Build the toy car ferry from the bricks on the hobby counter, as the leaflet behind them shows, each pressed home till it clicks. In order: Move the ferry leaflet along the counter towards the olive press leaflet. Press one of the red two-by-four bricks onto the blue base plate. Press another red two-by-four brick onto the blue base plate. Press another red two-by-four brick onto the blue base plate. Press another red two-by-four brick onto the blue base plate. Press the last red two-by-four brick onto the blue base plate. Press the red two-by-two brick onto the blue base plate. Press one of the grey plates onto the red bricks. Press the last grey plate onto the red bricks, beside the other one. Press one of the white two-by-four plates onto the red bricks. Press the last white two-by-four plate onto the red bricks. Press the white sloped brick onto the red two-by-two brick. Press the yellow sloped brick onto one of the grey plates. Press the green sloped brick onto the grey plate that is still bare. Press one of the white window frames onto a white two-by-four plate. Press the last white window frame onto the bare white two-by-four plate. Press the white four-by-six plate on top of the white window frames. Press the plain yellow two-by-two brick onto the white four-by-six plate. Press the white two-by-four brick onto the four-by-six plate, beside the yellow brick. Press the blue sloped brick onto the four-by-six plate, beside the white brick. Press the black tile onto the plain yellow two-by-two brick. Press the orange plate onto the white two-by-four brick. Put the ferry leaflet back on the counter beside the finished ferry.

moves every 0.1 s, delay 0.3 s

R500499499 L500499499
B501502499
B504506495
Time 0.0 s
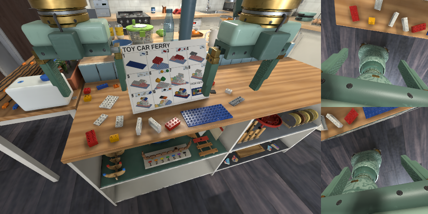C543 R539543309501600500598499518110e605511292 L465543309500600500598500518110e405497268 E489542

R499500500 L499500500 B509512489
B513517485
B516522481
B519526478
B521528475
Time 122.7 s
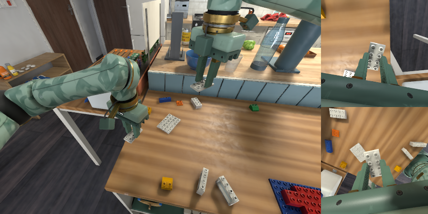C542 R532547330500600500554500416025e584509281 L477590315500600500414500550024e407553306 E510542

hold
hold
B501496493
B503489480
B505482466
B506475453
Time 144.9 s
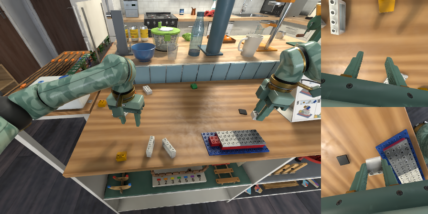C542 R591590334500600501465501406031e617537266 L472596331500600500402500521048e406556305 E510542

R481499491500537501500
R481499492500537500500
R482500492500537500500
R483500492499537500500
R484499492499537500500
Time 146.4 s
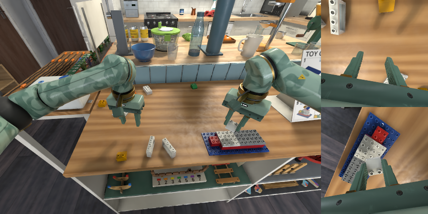C542 R562591322500600500435500576031e611550271 L472596331500600500402500521048e406556305 E510542

R480506491500529500500e493504505
R485510493500522500500e495505503
R489512495500515501500e497507501
R494508497500508501500e498507500
hold
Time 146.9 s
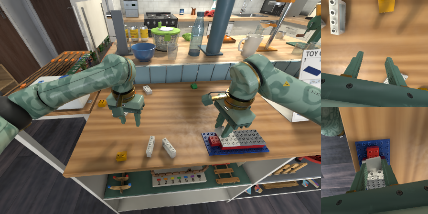C542 R551594318501600500486500599031e608552274 L472596331500600500402500521048e406556305 E510542

hold
hold
R500504500500500499500
R500508500500500498500
R500509500501500498500
R500508499
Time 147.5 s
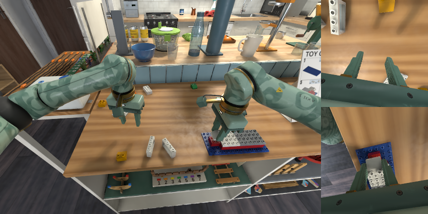C542 R550596317500600500493500600031e607554274 L472596331500600500402500521048e406556305 E510542

R500506499
R500503499
R501501499
hold
R502501499
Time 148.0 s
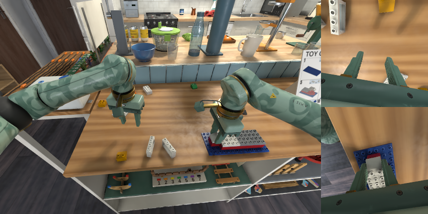C542 R550601317502600501493500600031e606556274 L472596331500600500402500521048e406556305 E510542

R502501500
R501501501
R500501501
hold
R499501499
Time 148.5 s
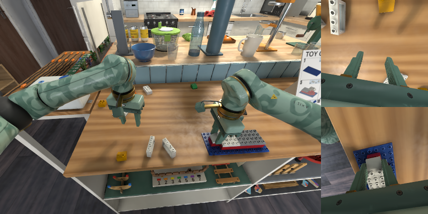C542 R550601317501600501493499600031e607556274 L472596331500600500402500521048e406557305 E510542

hold
hold
R500500500
R500499500
R500499501
R500500501
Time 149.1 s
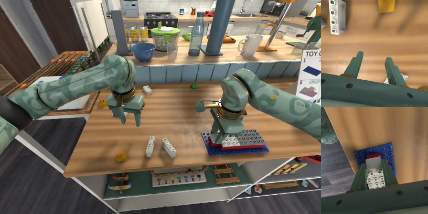C542 R550601317502600501493499600031e607556274 L472596331500600500402500521048e406557305 E510542

hold
R499500499
R499500498
R500500497
R502500498
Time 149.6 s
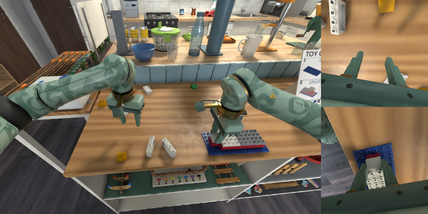C542 R550601318502600501493500600031e606556274 L472596331500600500402500521048e406556305 E510542

R502500500
hold
R499501500
hold
R499500500
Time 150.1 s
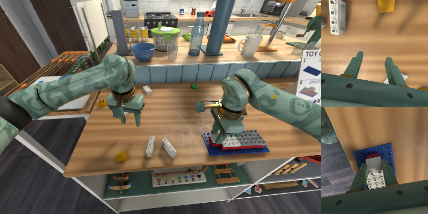C542 R551601317502600500493500600031e607556274 L472596331500600500402500521048e406556305 E510542

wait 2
R500504500
R500507500
R500511500
R500514500
hold
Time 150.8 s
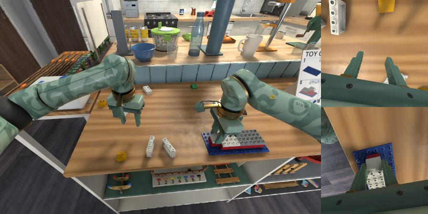C542 R550601318502600501493499600031e607557274 L472596331500600501402500521048e406557305 E510542

hold
R500507499
R500502499
R500500499
R500498500
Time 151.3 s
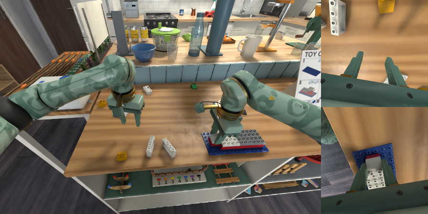C542 R550602318501600501493499600030e607557274 L472596331500600500402500521048e406557305 E510542

hold
R500499499500500500510
R500500499500500500508
hold
hold
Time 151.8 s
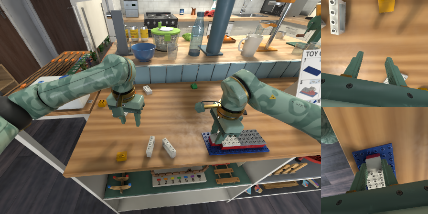C542 R550601318501600501493500600035e607557274 L472596331500600500402500521048e406556305 E510542

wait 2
R500488499 L497499487500496500500
R501477501500502500510 L495499473500492500500
R506477508500506500500 L492498462500487500500
R511486516500511501500 L492498458500483500500
R512493518500511501500 L493500461499483500500
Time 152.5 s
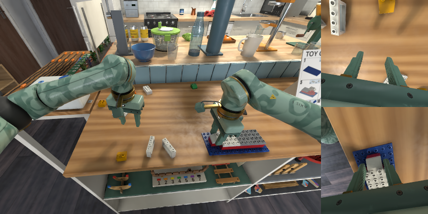C542 R550598318501600500493500600038e607554274 L471596327500600500401500517048e403555303 E510542

R510496515500507501500 L493502465499486500500
R506497509500504500500 L494505472499490500500
L496507481499494500500
L498505490
hold
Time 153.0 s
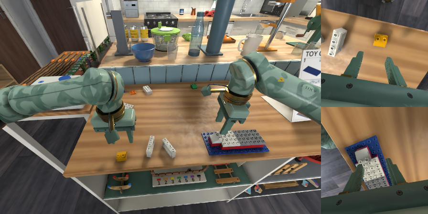C542 R556593325500600500508500600048e606551275 L467596308500600501400500491048e395552300 E510542

R500500499
hold
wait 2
L500507499
L499515499
L499519499
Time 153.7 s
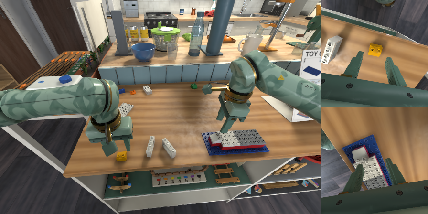C542 R556593326500600500509500600048e606551275 L466598304500600500401500487048e395552299 E510542

L500518499501499500500
L500514499
L500510500
L500505500
L500501499
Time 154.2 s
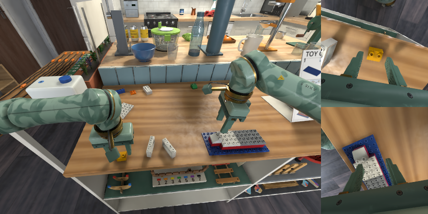C542 R556593325500600500509500600048e606551275 L466606304500600500401500486048e394558298 E510542

hold
L500499499500500500460
L500499500500500500460
L500500500500500500463
hold
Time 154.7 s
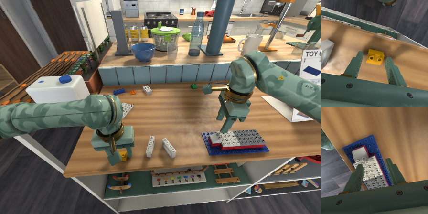C542 R556593326500600500509500600048e606551275 L466608304500600500401500486048e394559297 E510542

hold
hold
L501485499500497500500
L504470499500492500500
L513462500500482500500
L522462500500473500500e522469519
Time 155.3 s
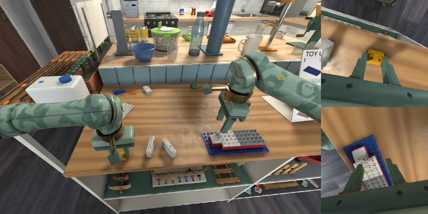C542 R556593326500600500509500600048e606551275 L466607304500600500401500486030e395557298 E510542

L527466500500469500500
L529472499499468500500
L533482499500467500500
L536492500500468499500
L536503500500471499500
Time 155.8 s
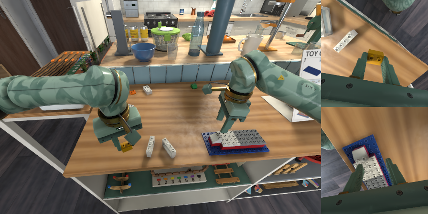C542 R556593325501600500509500600048e606551275 L476588304500600500416500446030e406540306 E510542

L534510500500476499500
L529512500501483499500
L522510500501490499500
L512506499
L504502499500499500500
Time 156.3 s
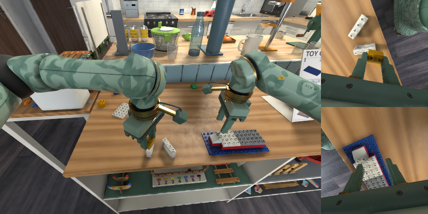C542 R556593325501600500509500600048e606551275 L494588304499600500453499411030e424534312 E510542

hold
hold
hold
B501500497
B503499493
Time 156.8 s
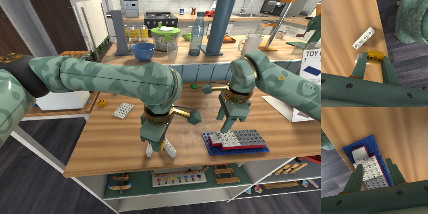C542 R556592325500600500509500600048e606551275 L499590304499600500459500409030e427535313 E510542

B506498487
B509497482
B511496477
B513495473
B515494468
B517494464
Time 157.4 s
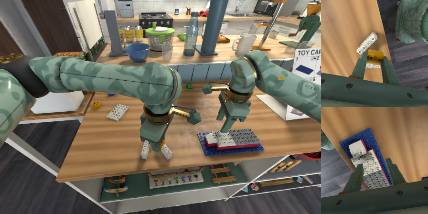C542 R556592325501600500509500600048e607551275 L499590304500600500459500409030e429535314 E510542

B518494462
B519493460
B520492458
B521492456
B521492456
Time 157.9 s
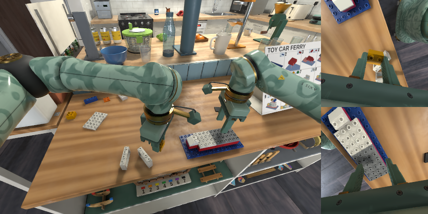C542 R556592325500600500509500600048e608551274 L499590304499600500459500409030e430535315 E510542

B521492456
B520493458
B519493460
B518493462
B516494466
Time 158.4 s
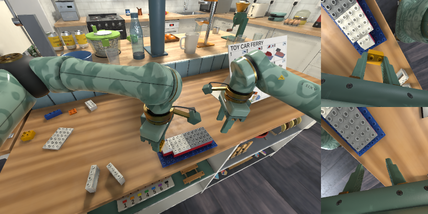C542 R556592325500600500509500600048e608551275 L499590304499600500459500409030e429535315 E510542

B514495469
B513496473
B511496478
B508497483
B506498488
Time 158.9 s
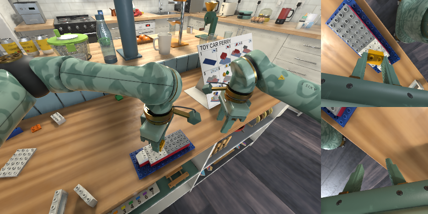C542 R556592325500600500509500600048e607551275 L499590304499600500459500409030e428535314 E510542

B503499494
hold
hold
hold
hold
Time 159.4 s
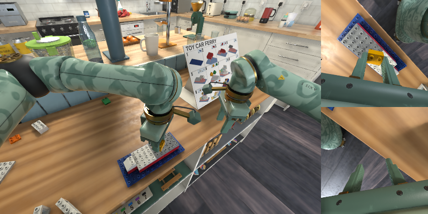C542 R556593325500600500509500600048e606551275 L499590304499600500459500409030e427535313 E510542

L504501507500490500500
L507503513500480500500
L509503516500472500500
L509503516501467499500
L508503516501465499500
